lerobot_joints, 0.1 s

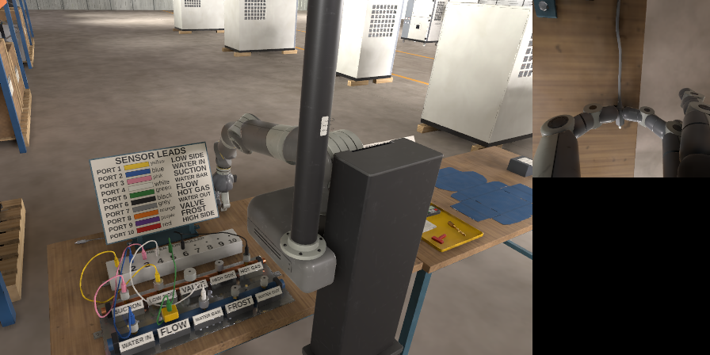R joints -5 95 -32 35 30 63 -34, 799 -43 12, 8 8 -99, 99 -8 7, 5, tips 0 -17 157, 30 102 173, 0 11 159, -30 104 172. Torso joints 983. Base. Camera -537 540 898, 76 -47 -45, -51 -86 3
{"j1.pos": -4.7, "j2.pos": 94.9, "j3.pos": -31.9, "j4.pos": 35.4, "j5.pos": 29.9, "j6.pos": 62.5, "j7.pos": -33.8, "grip.pos": 3, "thumb_x.pos": 0.0, "thumb_y.pos": -16.8, "thumb_z.pos": 156.7, "index_x.pos": 30.3, "index_y.pos": 102.1, "index_z.pos": 173.3, "middle_x.pos": 0.0, "middle_y.pos": 11.3, "middle_z.pos": 159.1, "ring_x.pos": -30.3, "ring_y.pos": 104.2, "ring_z.pos": 172.0, "t1.pos": 982.5, "forward.pos": 0.0, "left.pos": 0.0, "turn_left.pos": 0.0}

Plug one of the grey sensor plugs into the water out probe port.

{"j1.pos": -4.8, "j2.pos": 94.3, "j3.pos": -31.8, "j4.pos": 36.2, "j5.pos": 29.8, "j6.pos": 62.6, "j7.pos": -34.1, "grip.pos": 0, "thumb_x.pos": 0.0, "thumb_y.pos": -2.9, "thumb_z.pos": 148.2, "index_x.pos": 30.3, "index_y.pos": 98.1, "index_z.pos": 174.8, "middle_x.pos": 0.0, "middle_y.pos": -12.7, "middle_z.pos": 143.6, "ring_x.pos": -30.3, "ring_y.pos": 99.9, "ring_z.pos": 174.5, "t1.pos": 982.5, "forward.pos": 0.2, "left.pos": 0.0, "turn_left.pos": 0.0}
